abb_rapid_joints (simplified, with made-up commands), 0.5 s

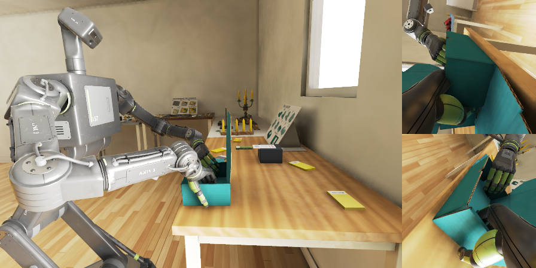R joints 48 43 -61 93 84 -52 -64, 499 -119 19, 33 6 -94, -5 100 4, 32, tips 15 26 124, 21 74 126, 4 73 125, -12 69 122, -27 72 110. L joints 34 44 -53 99 84 -34 -86, 510 102 24, 64 -21 -74, 16 98 -15, 0, tips 14 -45 123, 21 -57 125, 3 -55 126, -13 -54 122, -29 -55 110. Torso joints 395. Base. Camera 571 -756 360, -12 98 -18, 99 11 -4
T_ROB_R: MoveAbsJ [48.0,42.6,-61.0,93.5,83.7,-52.2,-64.1], v10, fine, tool0;
T_ROB_R: g_MoveTo 32.5;
T_ROB_R: Set_thumb [14.8,25.7,124.3];
T_ROB_R: Set_index [21.0,73.6,125.7];
T_ROB_R: Set_middle [4.0,72.7,125.1];
T_ROB_R: Set_ring [-12.3,69.0,121.9];
T_ROB_R: Set_little [-27.2,71.5,109.6];
T_ROB_L: MoveAbsJ [34.3,44.2,-52.6,98.6,84.0,-34.1,-86.0], v10, fine, tool0;
T_ROB_L: g_MoveTo 0.0;
T_ROB_L: Set_thumb [13.5,-45.2,122.6];
T_ROB_L: Set_index [21.2,-57.2,125.4];
T_ROB_L: Set_middle [3.3,-54.8,125.5];
T_ROB_L: Set_ring [-13.4,-53.9,122.5];
T_ROB_L: Set_little [-29.2,-54.9,110.5];
Set_torso [394.6];
Set_base [0.0,0.0,0.0];

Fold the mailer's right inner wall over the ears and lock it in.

T_ROB_R: MoveAbsJ [48.1,42.5,-61.0,93.3,83.7,-52.2,-64.1], v10, fine, tool0;
T_ROB_R: g_MoveTo 25.2;
T_ROB_R: Set_thumb [14.9,32.8,124.4];
T_ROB_R: Set_index [21.0,72.1,125.6];
T_ROB_R: Set_middle [4.1,72.8,125.1];
T_ROB_R: Set_ring [-12.3,68.0,121.9];
T_ROB_R: Set_little [-27.2,63.0,109.6];
T_ROB_L: MoveAbsJ [33.6,44.0,-52.6,97.3,85.3,-33.5,-88.4], v20, fine, tool0;
T_ROB_L: g_MoveTo 0.2;
T_ROB_L: Set_thumb [14.9,-78.7,102.5];
T_ROB_L: Set_index [19.0,-29.9,110.6];
T_ROB_L: Set_middle [5.3,-37.1,114.7];
T_ROB_L: Set_ring [-12.3,-48.4,119.9];
T_ROB_L: Set_little [-26.7,-50.9,109.2];
Set_base [-0.1,0.0,0.0];
